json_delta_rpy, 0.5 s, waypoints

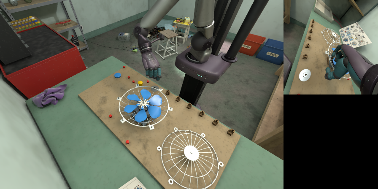R 389 -66 161, 5 9 -99, 38 92 11, 29, tips 16 15 111, 17 73 107, 6 44 74, -10 40 66, -21 39 60. Base. Camera 795 263 626, -45 -48 -76, -70 71 -3

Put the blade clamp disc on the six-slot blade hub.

{"arm": {"position": {"x": -45.0, "y": -29.4, "z": -102.1}, "rotation": {"roll": -5.4, "pitch": 2.6, "yaw": 2.2}, "grip": 0.21, "thumb": {"thumb_x": 0.8, "thumb_y": 8.6, "thumb_z": -4.8}, "index": {"index_x": -0.4, "index_y": -2.5, "index_z": 0.2}, "middle": {"middle_x": -0.2, "middle_y": 0.0, "middle_z": -0.3}, "ring": {"ring_x": 0.0, "ring_y": 0.0, "ring_z": 0.8}, "little": {"little_x": 0.0, "little_y": 0.0, "little_z": 0.8}}}
